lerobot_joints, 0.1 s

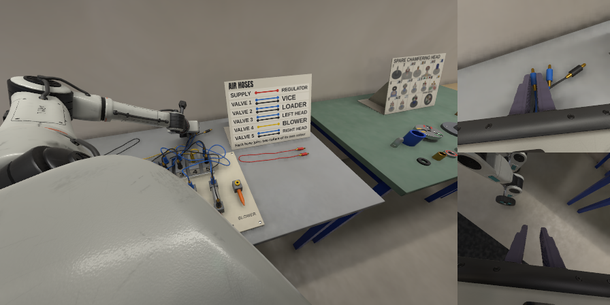R joints 104 106 -86 109 113 -105 99, 270 -462 195, 0 34 -94, 100 0 0, 27. L joints 15 91 -47 100 29 -48 -85, 441 657 17, 47 53 -71, 75 -66 0, 12. Torso joints 339. Base. Head 45 45. Camera 127 57 510, 50 50 -71, 71 -71 0
{"right_j1.pos": 103.6, "right_j2.pos": 106.5, "right_j3.pos": -85.9, "right_j4.pos": 109.3, "right_j5.pos": 112.6, "right_j6.pos": -105.2, "right_j7.pos": 98.7, "right_grip.pos": 21, "left_j1.pos": 15.5, "left_j2.pos": 90.8, "left_j3.pos": -47.0, "left_j4.pos": 100.3, "left_j5.pos": 29.3, "left_j6.pos": -48.0, "left_j7.pos": -85.3, "left_grip.pos": 10, "t1.pos": 338.7, "forward.pos": 0.0, "left.pos": 0.0, "turn_left.pos": 0.0, "pan.pos": 45.0, "tilt.pos": 45.1}

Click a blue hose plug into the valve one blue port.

{"right_j1.pos": 103.6, "right_j2.pos": 106.5, "right_j3.pos": -85.9, "right_j4.pos": 109.3, "right_j5.pos": 112.6, "right_j6.pos": -105.2, "right_j7.pos": 98.6, "right_grip.pos": 21, "left_j1.pos": 16.0, "left_j2.pos": 92.5, "left_j3.pos": -46.4, "left_j4.pos": 101.6, "left_j5.pos": 31.3, "left_j6.pos": -48.5, "left_j7.pos": -86.2, "left_grip.pos": 0, "t1.pos": 338.7, "forward.pos": 0.0, "left.pos": -0.1, "turn_left.pos": 0.0, "pan.pos": 45.0, "tilt.pos": 45.1}
